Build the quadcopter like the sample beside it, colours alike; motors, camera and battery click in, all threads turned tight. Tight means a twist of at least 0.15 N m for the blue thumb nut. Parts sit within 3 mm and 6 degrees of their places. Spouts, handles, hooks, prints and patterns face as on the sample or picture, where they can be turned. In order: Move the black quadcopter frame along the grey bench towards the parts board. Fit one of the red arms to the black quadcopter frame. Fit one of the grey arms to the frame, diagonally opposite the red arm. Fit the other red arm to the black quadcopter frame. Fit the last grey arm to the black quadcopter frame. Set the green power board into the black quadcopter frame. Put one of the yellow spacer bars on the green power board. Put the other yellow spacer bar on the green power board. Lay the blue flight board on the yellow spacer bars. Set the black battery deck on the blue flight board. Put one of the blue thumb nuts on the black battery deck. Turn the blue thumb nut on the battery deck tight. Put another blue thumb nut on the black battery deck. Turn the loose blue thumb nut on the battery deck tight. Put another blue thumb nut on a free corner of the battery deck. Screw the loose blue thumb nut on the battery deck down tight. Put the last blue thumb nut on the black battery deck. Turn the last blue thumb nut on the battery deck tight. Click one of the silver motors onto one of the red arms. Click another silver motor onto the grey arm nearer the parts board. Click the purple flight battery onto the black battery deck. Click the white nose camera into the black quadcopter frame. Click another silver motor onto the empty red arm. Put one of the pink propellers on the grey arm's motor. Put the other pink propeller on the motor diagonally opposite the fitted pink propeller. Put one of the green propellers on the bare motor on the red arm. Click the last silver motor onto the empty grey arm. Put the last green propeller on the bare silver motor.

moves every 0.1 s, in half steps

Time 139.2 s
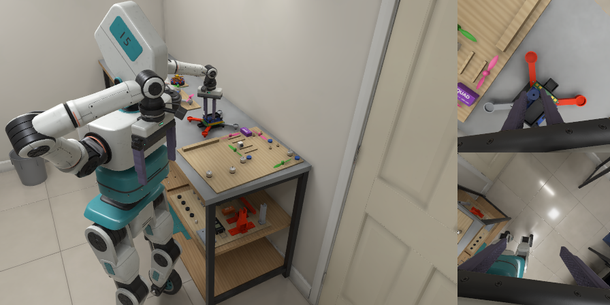C533 R453658469500600500454500411128e390609433 L480737708500600500400500509032e418651669

L500500500500390500500e501488497
L500500500500392500500
L502500499500392500500
L500500500500390500500
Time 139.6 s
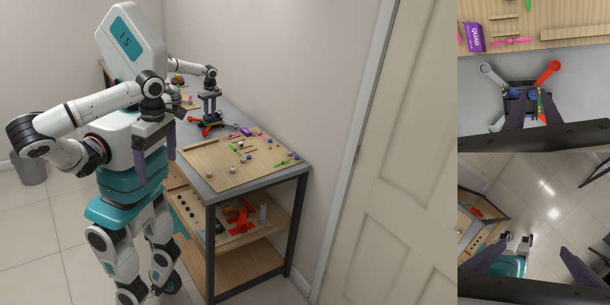C533 R453658469500600500454500411128e390610433 L480737708500600500425500434032e419648669

L500500500500390500500e506486498
L500500500500392500500
L500500500499392498500
L498500501500390500500e508480497
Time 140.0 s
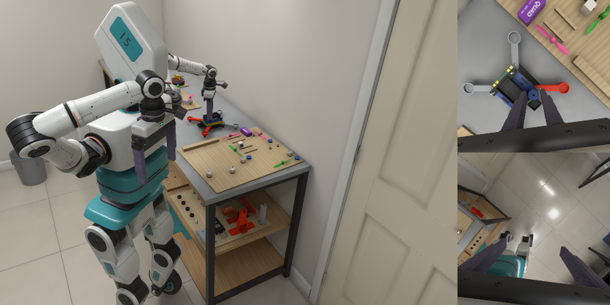C533 R453658469500600500454500411128e390610433 L480737708500600500498500400032e421644668

L500500500500390500500
L500500500500392500500
L500500500500392500500e509480496
L500500500500390500500
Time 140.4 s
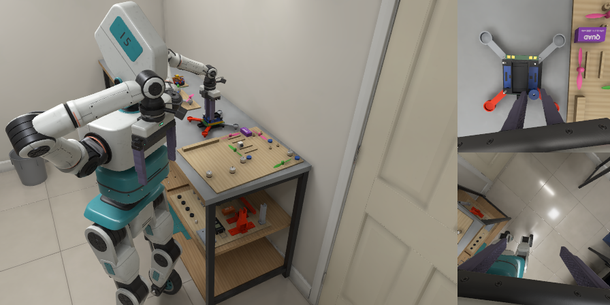C533 R453658469500600500454500411128e390610433 L480737708500600500572500430032e424639668

L500500500500390500500
L500500500500392500500e517478496
L502500499500392500500
L500500500500390500500
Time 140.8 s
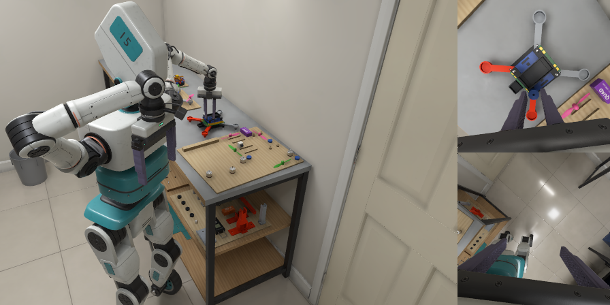C533 R453658469500600500454500411128e390610433 L480737708500600500600500505032e428634667

L500500500500390500500e523476494
L500500500500392500500
L500500500500392500500
L500500500500390500500e529476492
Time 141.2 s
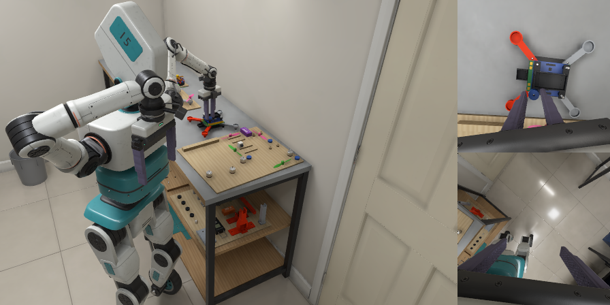C533 R453658469500600500454500411128e390610433 L480737708500600500564500577032e433628665

L502500499500390500500
L500500500500392500500
L498500501498392501500e533482492
L500502500498398501500
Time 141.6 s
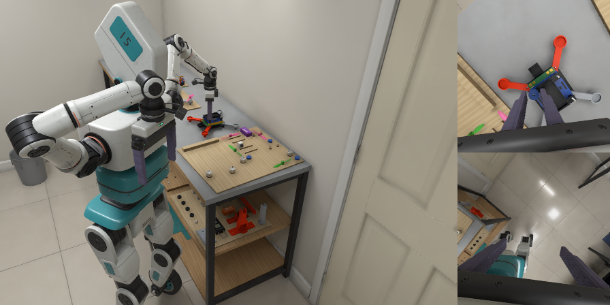C533 R453658469500600500454500411128e390610433 L480737708500600500487500599032e441624663

L500502500500436500500
hold
hold
hold
L500500500500500500468
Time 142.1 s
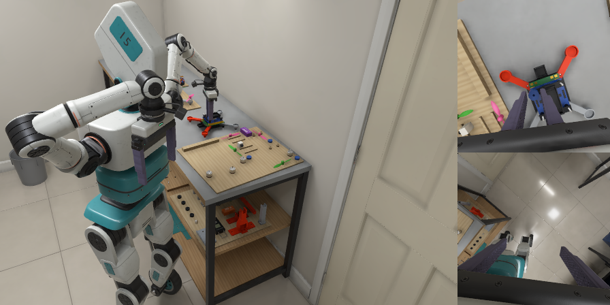C533 R453658469500600500454500411128e390610433 L480737708500600500469500595032e444622662

hold
hold
hold
hold
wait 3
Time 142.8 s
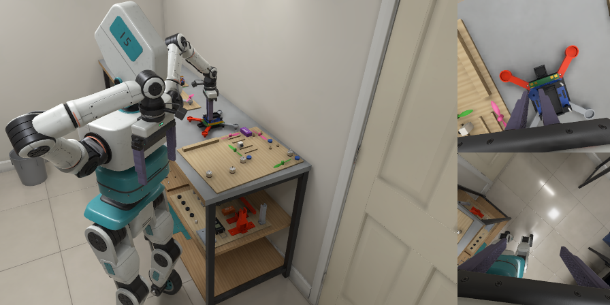C533 R453658469500600500454500411128e390610433 L480737708500600500469500595024e444622662

L500504500500518500500
L501506502500538500500
L501508502500568500500e475518510
L501508502500594500500e465524512
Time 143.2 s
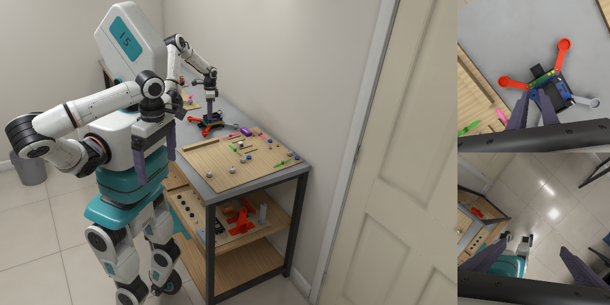C533 R453658469500600500454500411128e390610433 L480738708500600500497500600024e441624663

L501508502500606500500e464526511
L501508502500610500500e466528511
L501508502500610500500e468528510
L501508502500610500500e471528510
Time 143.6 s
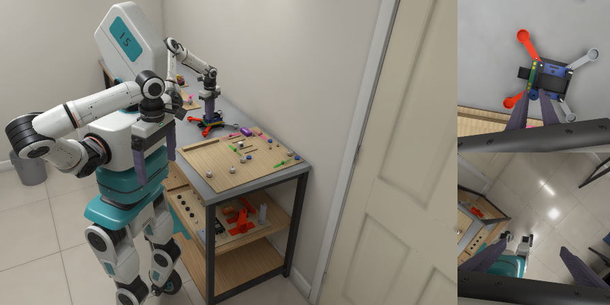C533 R453658469500600500454500411128e390610433 L480738708500600500569500572024e433629665

L501508502500610500500e472528509
L503508501500608500500e476528507
L503508501500608500500e478528508
L503508501500610500500e478530508
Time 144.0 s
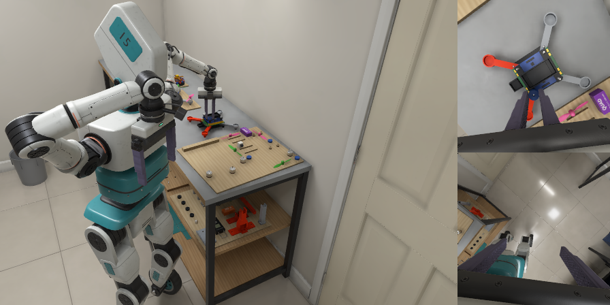C533 R453658469500600500454500411128e390610433 L480738708500600500600500500024e428635667

L503508501500610500500
L503508501500610500500
L503508501500610500500
L502508499500610500500e485528506
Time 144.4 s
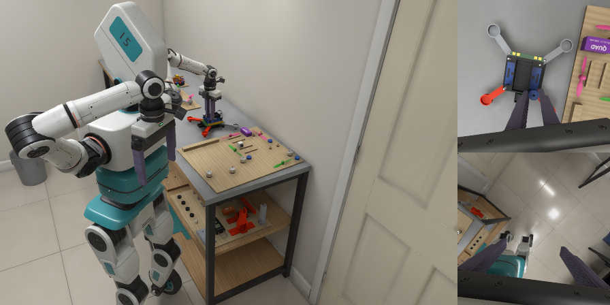C533 R453658469500600500454500411128e390610433 L480738708500600500568500427024e424639668

L502508499500610500500e483528504
L502508499500610500500e488526504
L502508499500610500500e491524504
L500508500500608500500e493522505
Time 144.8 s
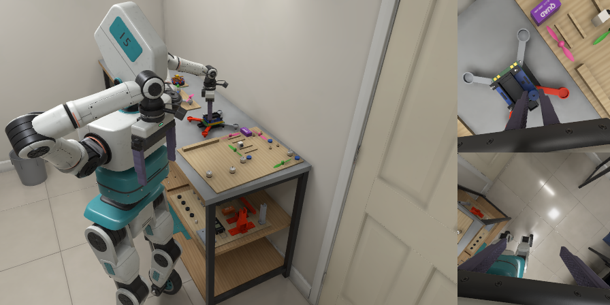C533 R453658469500600500454500411128e390610433 L480738708500600500504500400024e421645669

L500508500500608500500e492520503
L500508500500610500500e492522503
L500508500500610500500e491520501
L500508500500610500500e494518502
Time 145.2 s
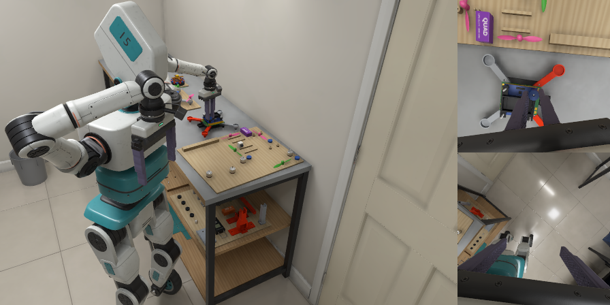C533 R453658469500600500454500411128e390610433 L480738708500600500424500435024e419648669

L500508500500610500500e494520502
L500508500500610500500
L500508500500608500500
L500508500500604500500
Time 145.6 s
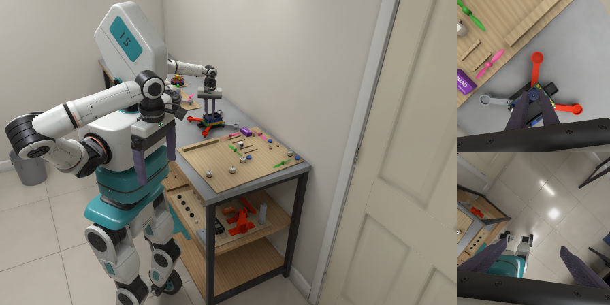C533 R453658469500600500454500411128e390610433 L480738707500600500401500511024e418651669

L500504500500582500500
L500502500500554500500e492512498
L500500500500526500500
hold
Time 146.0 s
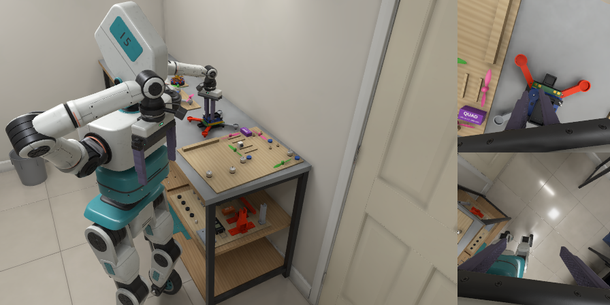C533 R453658469500600500454500411128e390610433 L480738707500600500414500551024e418653669

L501500502500502500500
hold
hold
L500500500500500500510
L500500500500500500508
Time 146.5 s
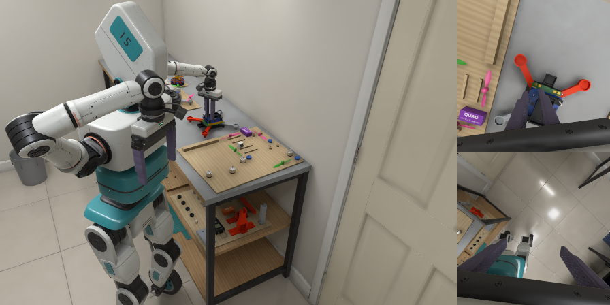C533 R453658469500600500454500411128e390610433 L480738708500600500414500552024e418653669

hold
hold
hold
hold
L500500500500454500500
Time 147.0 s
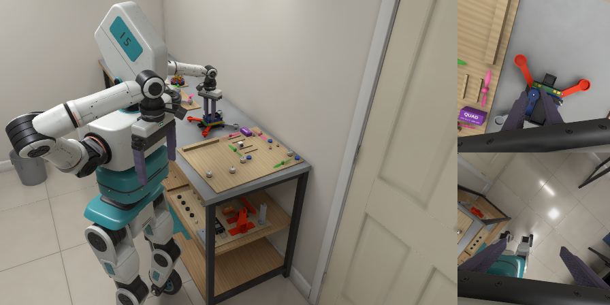C533 R453658469500600500454500411128e390610433 L480738708500600500412500548032e418653669

L501498502500410500500
L501498502500392500500e504488499
L502500499500390500500
L500500500500392500500
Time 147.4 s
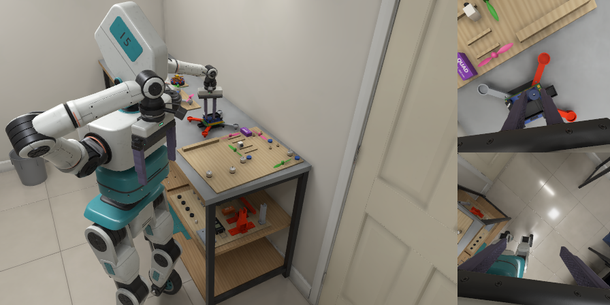C533 R453658469500600500454500411128e390610433 L480737708500600500405500470032e419650669

L500500500500392500500e503486498
L500500500500390500500
L500500500500390500500
L498500501500390500500e503484498
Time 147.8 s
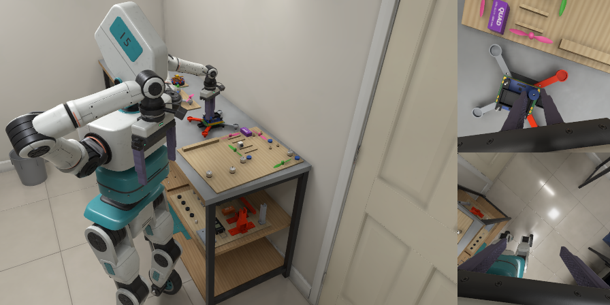C533 R453658469500600500454500411128e390610433 L480737708500600500457500410032e421646669

L500500500500392500500
L500500500500392500500
L500500500500390500500e508482497
L499500498500390500500
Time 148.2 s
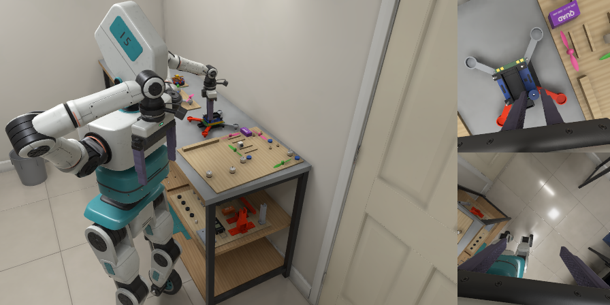C533 R453658469500600500454500411128e390609433 L480737708500600499537500407032e422642668

L500500500500392500500
L502500499500392500500e514478495
L502500499500390500500
L500500500500390500500
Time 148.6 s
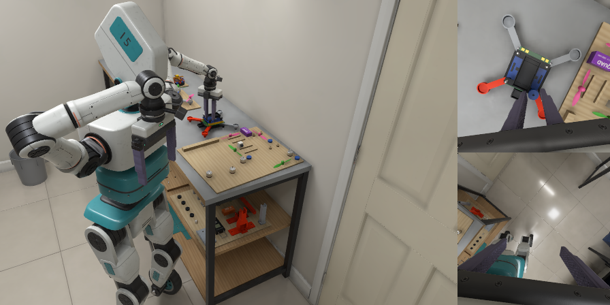C533 R453658469500600500454500411128e390610433 L480737708500600499589500454032e426637667

L498500501500392500500e517476496
L500500500500392500500
L500500500500390500500e520476494
L500500500501390502500
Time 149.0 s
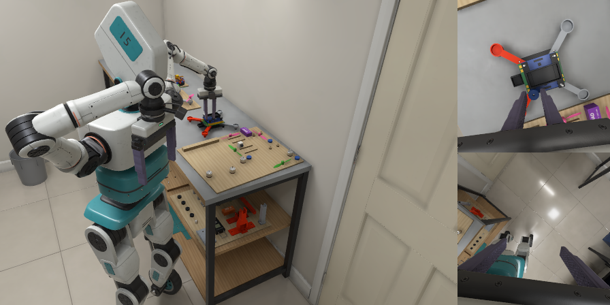C533 R453658469500600500454500411128e390609433 L480737708500600500590500544032e430632666

L500500500500392500500
L500500500500392500500e526478492
L500500500500392500500
L502500499500392500500
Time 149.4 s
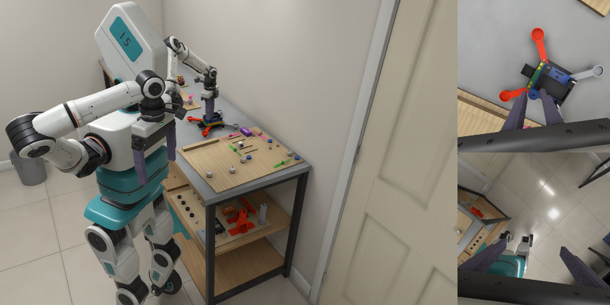C533 R453658469500600500454500411128e390610433 L480737708500600500539500592032e436627664

L500500500500390500500e533478492
L500500500500390500500
L500502500499398498500e549478486
L500502500499438498500
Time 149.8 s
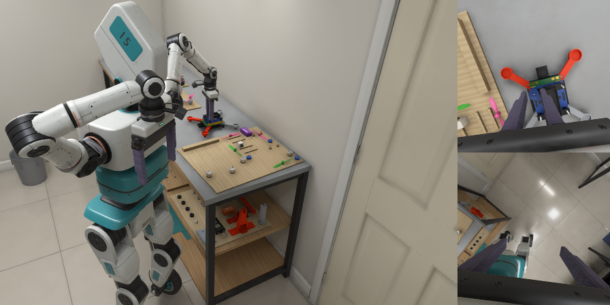C533 R453658469500600500454500411128e390610433 L480738708500600500455500589032e445621662

L501500502500478500500
hold
hold
L499500498500502500468
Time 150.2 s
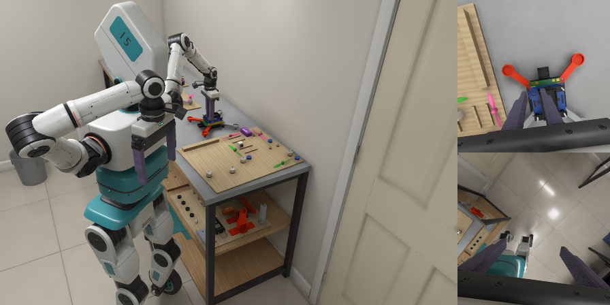C533 R453658469500600500454500411128e390610433 L480738708500600500451500587032e447621661

hold
L500500500
hold
hold
hold
